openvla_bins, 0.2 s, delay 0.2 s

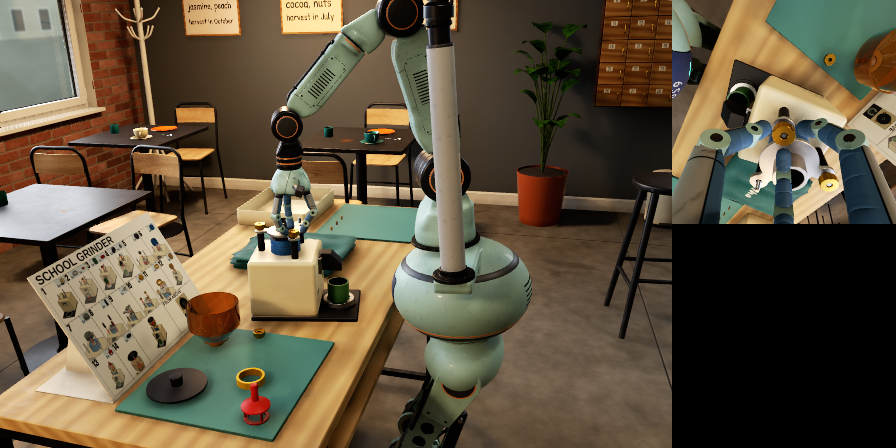R -104 8 1505, 3 94 33, -98 -4 21, 33, tips 0 -25 147, 22 13 147, -21 11 146. Base. Camera 738, -3 -94 -33

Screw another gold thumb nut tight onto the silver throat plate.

128 128 128 125 54 103 59 128 128 128 128 128 128 128 128 128 128 128 128
